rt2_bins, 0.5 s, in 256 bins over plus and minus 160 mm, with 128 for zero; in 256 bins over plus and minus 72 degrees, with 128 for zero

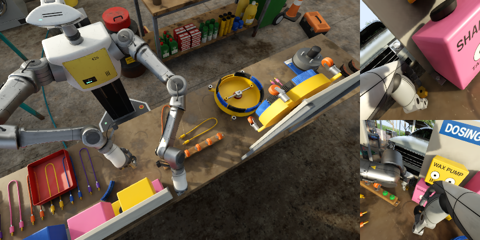R 649 -12 173, -3 31 -95, 100 8 0, 15, tips 16 29 123, 18 72 124, 7 48 68, -11 47 60. L 851 125 17, 0 0 -100, -97 25 0, 23, tips 14 -23 134, 17 -77 135, 7 -47 80, -11 -43 72. Base. Camera 944 83 1024, -39 22 -90, 49 87 0

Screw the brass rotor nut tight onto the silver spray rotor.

0 128 128 128 128 128 128 255 128 128 128 128 128 128 128 128 128 128 128 128 127 128 128 128 128 127 214 129 124 128 128 131 128 128 128 128 128 128 128 128 128 128
